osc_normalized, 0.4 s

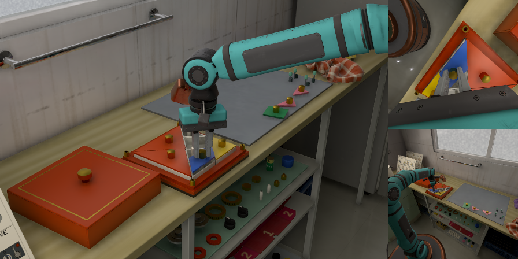R 591 179 870, 0 0 -100, 66 75 0, 20. Base. Camera -25 1103 1507, 51 -73 -46, -82 -57 1

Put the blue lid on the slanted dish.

[-0.001, -0.002, -0.046, 0.000, 0.000, 0.000, 0.31, 0.000, 0.000, 0.000]
